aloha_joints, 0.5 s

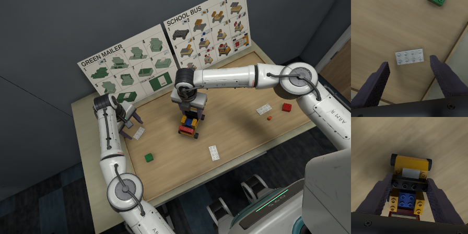R joints 102 1 -104 56 -72 86 105, 550 1 92, 0 0 -100, -79 -62 0, 63. L joints 99 16 -117 31 115 -86 39, 646 263 73, 0 0 -100, -45 89 0, 78. Torso joints 282. Base. Camera 240 125 811, 42 -7 -90, -50 -85 -17
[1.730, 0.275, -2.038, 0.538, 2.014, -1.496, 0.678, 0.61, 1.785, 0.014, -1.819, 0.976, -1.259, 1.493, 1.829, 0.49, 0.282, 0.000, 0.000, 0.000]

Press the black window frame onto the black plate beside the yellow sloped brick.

[1.724, 0.265, -2.037, 0.515, 2.016, -1.502, 0.668, 0.61, 1.771, 0.012, -1.826, 0.973, -1.263, 1.483, 1.826, 0.41, 0.281, 0.000, 0.000, 0.000]
